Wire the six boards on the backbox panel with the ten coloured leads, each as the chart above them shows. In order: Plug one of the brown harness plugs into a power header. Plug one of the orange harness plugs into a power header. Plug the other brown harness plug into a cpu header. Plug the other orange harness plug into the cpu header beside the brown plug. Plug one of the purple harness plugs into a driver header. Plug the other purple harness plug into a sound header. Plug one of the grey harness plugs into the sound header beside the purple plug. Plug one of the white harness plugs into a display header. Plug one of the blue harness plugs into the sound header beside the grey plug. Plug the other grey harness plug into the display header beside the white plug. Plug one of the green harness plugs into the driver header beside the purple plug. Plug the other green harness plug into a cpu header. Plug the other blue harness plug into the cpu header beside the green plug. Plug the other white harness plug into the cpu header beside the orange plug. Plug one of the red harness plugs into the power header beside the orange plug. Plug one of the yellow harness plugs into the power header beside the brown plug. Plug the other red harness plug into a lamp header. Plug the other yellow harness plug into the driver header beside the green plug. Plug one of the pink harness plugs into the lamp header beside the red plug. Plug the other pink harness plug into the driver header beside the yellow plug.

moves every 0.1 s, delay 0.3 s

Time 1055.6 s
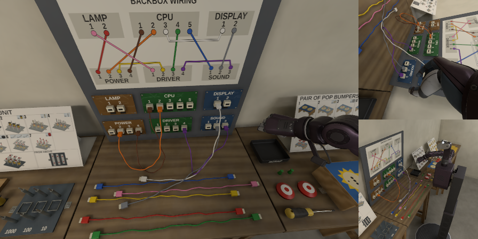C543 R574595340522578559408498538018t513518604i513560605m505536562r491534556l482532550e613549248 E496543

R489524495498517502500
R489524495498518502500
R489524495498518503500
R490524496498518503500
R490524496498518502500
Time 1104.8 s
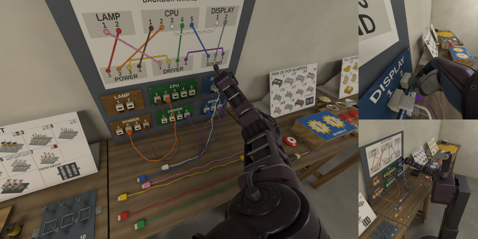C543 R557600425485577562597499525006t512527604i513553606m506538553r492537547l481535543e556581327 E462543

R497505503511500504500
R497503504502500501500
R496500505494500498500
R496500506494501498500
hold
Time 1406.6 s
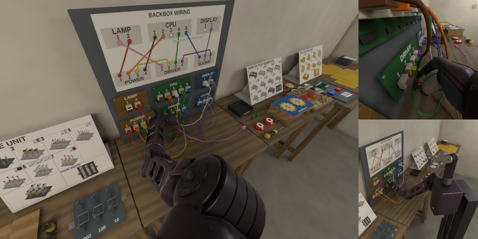C543 R479650419472570565592502538005t507527604i513552606m506537553r491536547l482535542e477609315 E435543

R497501501501500499500t509535482i508463478
R498501500502500498500t510537480i509461476
R498502500504500500500t510537479i509461475
R498503500506499503500t510537479
R497504500507500505500
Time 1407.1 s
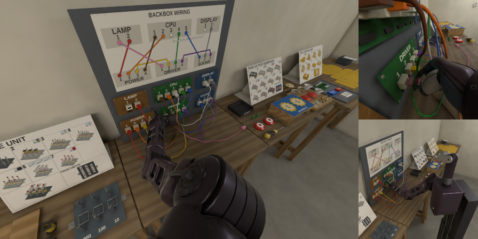C543 R480650419472569567592500538005t507527604i513552606m506537553r491536547l482535542e478609314 E435543

R497504500505500504500
R496499502498500499500
R495495502490500495500
R495493503486500493500
R495493504488500493500
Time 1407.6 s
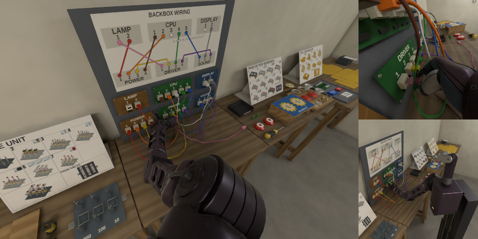C543 R480651419470564571593502538004t506529603i513554606m506537553r491536547l482535542e479611313 E435543

R496498503497500498500
R497503501507500504500
R497505501507500505500
hold
hold
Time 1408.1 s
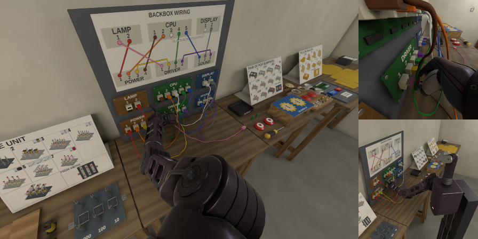C543 R479650419474572564593501537003t505530602i513554606m506537553r491536547l482535542e477608316 E435543

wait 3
R497501500501500499500
R497501498502501498500
R497503498504501500500
R497504498506501503500
R497504499507500505500
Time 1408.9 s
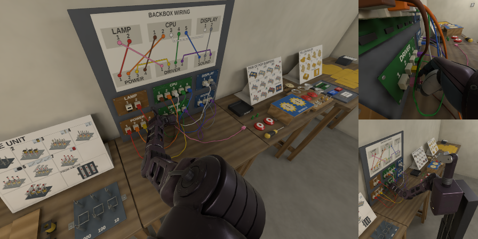C543 R479650419473569567593501536003t505530602i513555606m506537553r491536547l482535542e477609315 E435543

R497503500505500504500
R496500501498500499500
R495496502490500495500
R495493502486500493500
R495494502487500493500
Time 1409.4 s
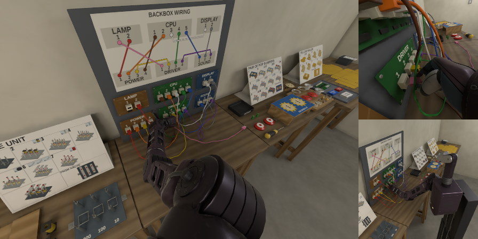C543 R479651418472562573594502534003t506530602i513555606m506537553r491536547l482535542e478610313 E435543

R496499501497500498500
R497504500507500504500
R497504499507500505500
R496502500
hold
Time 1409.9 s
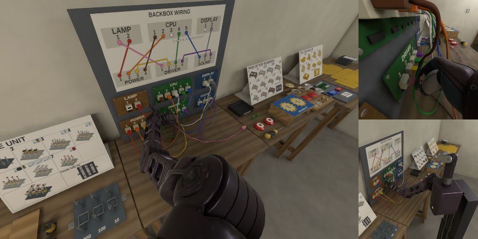C543 R479650419477573564594500533002t505532602i513556606m506537553r491536547l482535542e477607316 E435543

hold
R499500499t511529485i508458477
R501499497500500500500t510524488i507462481
R502500495t509521491i506465484
R503500492t509520492i505468486
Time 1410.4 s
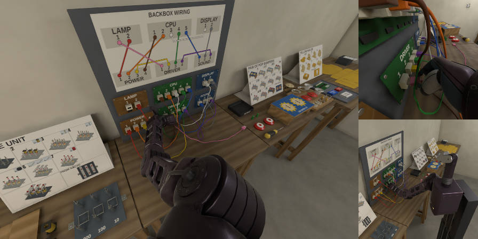C543 R479650419475570567594502533002t505533602i513557606m506537553r491536547l482535542e477608315 E435543

R505499490t507514496i503476492
R506498489t507509498i501485496m500501499
R505499490i501486496
R505499492
R503500495i502487496
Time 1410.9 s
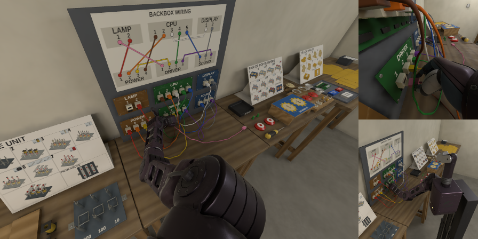C543 R481650415475570567594502533006t507526604i513552606m506538553r491536547l482535542e476611310 E435543

Rt503512497m500499501
hold
hold
R502498495
R505498491
